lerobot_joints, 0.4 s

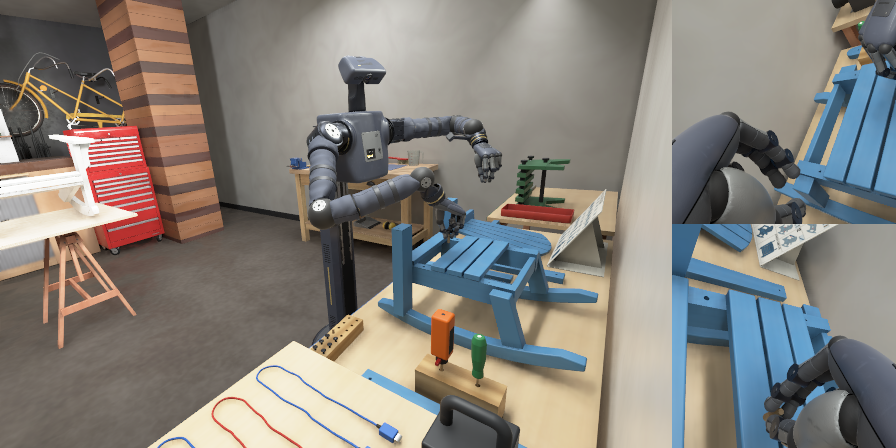R joints 35 40 -40 109 62 -72 -12, 499 -130 286, 0 0 -100, 54 84 0, 0, tips 15 38 124, 24 53 126, 6 54 125, -10 40 64, -22 39 57. L joints 90 60 -92 119 72 -44 23, 517 138 421, 13 -12 -98, -71 68 -18, 16, tips 15 -31 124, 24 -62 125, 6 -62 125, -10 -40 66, -21 -39 60. Torso joints 800. Base. Camera 915 -1109 664, -65 70 -30, 75 66 -7
{"right_j1.pos": 35.4, "right_j2.pos": 40.1, "right_j3.pos": -40.0, "right_j4.pos": 109.3, "right_j5.pos": 62.2, "right_j6.pos": -71.5, "right_j7.pos": -12.1, "right_grip.pos": 0, "right_thumb_x.pos": 14.9, "right_thumb_y.pos": 38.3, "right_thumb_z.pos": 124.0, "right_index_x.pos": 23.6, "right_index_y.pos": 52.9, "right_index_z.pos": 125.7, "right_middle_x.pos": 6.3, "right_middle_y.pos": 54.4, "right_middle_z.pos": 125.1, "right_ring_x.pos": -9.7, "right_ring_y.pos": 40.2, "right_ring_z.pos": 63.8, "right_little_x.pos": -21.6, "right_little_y.pos": 39.0, "right_little_z.pos": 57.5, "left_j1.pos": 90.3, "left_j2.pos": 59.8, "left_j3.pos": -91.5, "left_j4.pos": 119.5, "left_j5.pos": 72.2, "left_j6.pos": -44.1, "left_j7.pos": 23.5, "left_grip.pos": 17, "left_thumb_x.pos": 15.4, "left_thumb_y.pos": -31.0, "left_thumb_z.pos": 124.0, "left_index_x.pos": 23.8, "left_index_y.pos": -62.2, "left_index_z.pos": 125.3, "left_middle_x.pos": 6.0, "left_middle_y.pos": -62.0, "left_middle_z.pos": 125.3, "left_ring_x.pos": -9.6, "left_ring_y.pos": -40.1, "left_ring_z.pos": 66.4, "left_little_x.pos": -21.4, "left_little_y.pos": -39.0, "left_little_z.pos": 59.7, "t1.pos": 800.5, "forward.pos": 0.0, "left.pos": 0.0, "turn_left.pos": 0.0}

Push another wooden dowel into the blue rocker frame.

{"right_j1.pos": 37.7, "right_j2.pos": 27.6, "right_j3.pos": -48.2, "right_j4.pos": 108.7, "right_j5.pos": 50.8, "right_j6.pos": -73.8, "right_j7.pos": -3.7, "right_grip.pos": 0, "right_thumb_x.pos": 14.9, "right_thumb_y.pos": 40.0, "right_thumb_z.pos": 123.5, "right_index_x.pos": 23.9, "right_index_y.pos": 52.0, "right_index_z.pos": 125.0, "right_middle_x.pos": 6.3, "right_middle_y.pos": 54.3, "right_middle_z.pos": 124.5, "right_ring_x.pos": -9.8, "right_ring_y.pos": 40.3, "right_ring_z.pos": 63.8, "right_little_x.pos": -21.5, "right_little_y.pos": 39.0, "right_little_z.pos": 57.3, "left_j1.pos": 90.2, "left_j2.pos": 59.8, "left_j3.pos": -91.5, "left_j4.pos": 119.5, "left_j5.pos": 72.2, "left_j6.pos": -44.0, "left_j7.pos": 23.5, "left_grip.pos": 17, "left_thumb_x.pos": 15.4, "left_thumb_y.pos": -30.5, "left_thumb_z.pos": 124.2, "left_index_x.pos": 23.9, "left_index_y.pos": -62.4, "left_index_z.pos": 125.3, "left_middle_x.pos": 6.0, "left_middle_y.pos": -62.2, "left_middle_z.pos": 125.4, "left_ring_x.pos": -9.7, "left_ring_y.pos": -40.2, "left_ring_z.pos": 66.6, "left_little_x.pos": -21.2, "left_little_y.pos": -39.0, "left_little_z.pos": 60.0, "t1.pos": 800.5, "forward.pos": 0.0, "left.pos": 0.0, "turn_left.pos": 0.0}
